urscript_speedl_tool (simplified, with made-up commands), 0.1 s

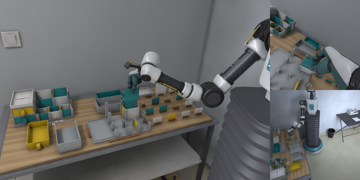R 0 476 957, -14 99 -2, -38 -3 92, 0, tips 15 39 124, 24 52 125, 6 53 125, -10 43 56, -22 42 51. Base. Camera 692, 2 44 90, 100 -3 0

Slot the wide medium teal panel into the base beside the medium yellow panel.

speedl(in_tool([0.165, 0.021, 0.093, -0.03, -0.01, -0.01]), a=5)
rq_move(255)
set_thumb([0.000, 0.000, 0.000])
set_index([0.000, 0.000, 0.000])
set_middle([0.000, 0.000, 0.000])
set_ring([0.000, 0.000, 0.000])
set_little([0.000, 0.000, 0.000])
set_base([0.000, 0.000, 0.00])
